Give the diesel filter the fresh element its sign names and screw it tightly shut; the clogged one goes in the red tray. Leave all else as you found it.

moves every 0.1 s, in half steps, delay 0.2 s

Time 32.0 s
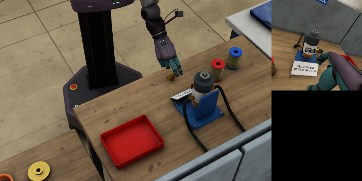C550 R533773510537592492511487402076t515502624i524592626m507593625r490540566l478539559e497653580

R514456461500538468500i500505499
R517458461498538467500t500495500i500505500m499505500
R518458460500538466500i500503500m499504500
R520460459500538466500i500502500
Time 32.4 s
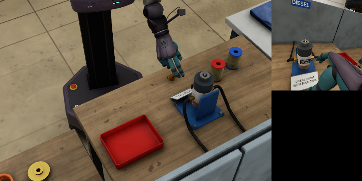C550 R536767503549586484491487401090t515494624i524599625m507599625r490540566l478539559e497652582

R523462459501538467500m500501500
R523464459501538467500
R526466457500538468500t500502500i500499500m500499500e536528531
R535476453500536468500t500501500e547542528
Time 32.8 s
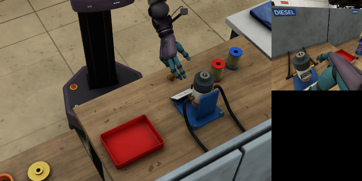C550 R540761496560576473468491406095t515492624i524602625m506602625r490540566l478539559e499653584

R545492449499532471500t500502500i500498500e560558526
R551512451499524478500t500508502i500496501m500495501r500500499e564568514
R553528457t500503500i500497500m500496500r500500501e561572503
R547534466t500509501i500496501m500495500r500500499e549566497
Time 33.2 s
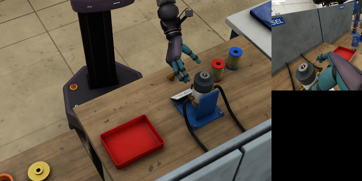C550 R546757488565565461450498413092t515494624i524600625m506601625r490540566l478539559e506659588

R537532476t500517501i499492501m500492500r500500497l501500498e538556495
R522522487t500497499i500501499m500501500r500501500l501500500e525538497
Rr500500501
Rt500489498
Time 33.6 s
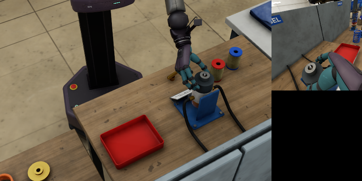C550 R554762482566563458446500416073t515506626i523593627m506593625r490540564l479539558e514669588

Rt500502499i500495500m500493500
Rt500512500i500487500m500488500
Rt500513500i500487500m500488500
Rt500504501i500499501m500499500
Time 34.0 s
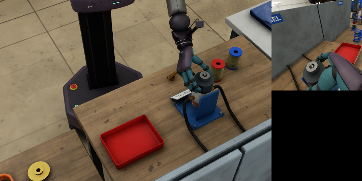C550 R555763482566563458446500416080t515499624i523594625m506593625r490540566l479539559e516671588

Rt500512501i500497501m500498500r500500498l500500499
Rt501524499i499491500m500492499r500500497l500500497
Rt501529497i499486499m500488498
Rm500487498r500500497
Rt501528496i499483499m500484497r500500497l501501498
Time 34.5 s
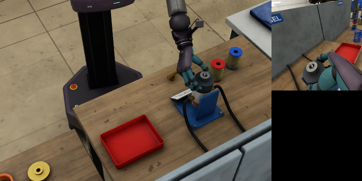C550 R555763482566563458446500416068t515506625i524589626m506589626r490540564l479540558e516671588

Rm500485498l501501498
Rr500500497l500501498
Rt501529496i499485499l500500498
Rr500501497l500500498
R497490502
R497476502l500501498
R497460502
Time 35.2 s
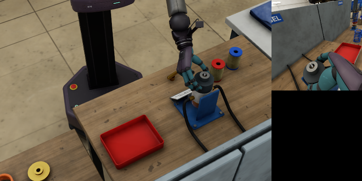C550 R555763482566563458446500416067t515507625i524588625m506588625r490540558l479541553e516671588

R497444500t503529496r500501499
R498432501
R496420501
R494410502r499501499
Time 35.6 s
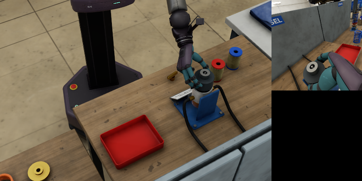C550 R555759482565563458446500416067t514506624i524588625m506588625r490541557l478541551e515669590

R490398503
R469402508500502500500
R433422513500506500500
R402468518500510500500
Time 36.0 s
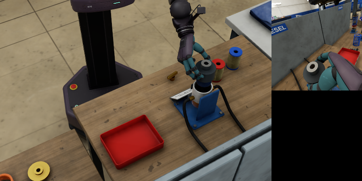C550 R554746482565563458446500416067t515506624i524588625m506588625r490542556l478541551e514667599

R388524518500512500500e425416446
R393572519500514500500e439442421
R409600520500512500500e469480419
R421614519500512500500e496512422
